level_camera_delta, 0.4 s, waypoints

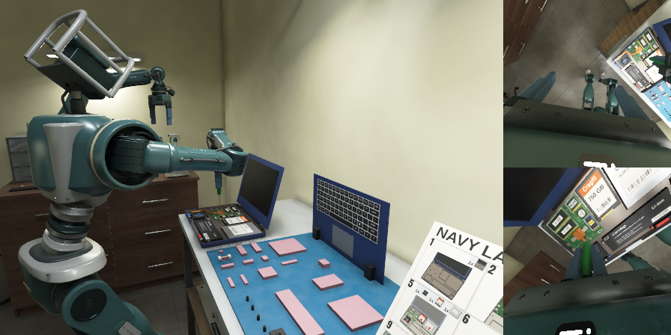R -141 341 1208, 0 100 1, -13 1 -99, 17. L -413 84 1359, 0 100 0, 78 0 -62, 110. Base. Camera 490, 0 21 98, 100 1 0

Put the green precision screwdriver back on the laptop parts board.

R543482340499447500484 L500500500500500500500 B500500500
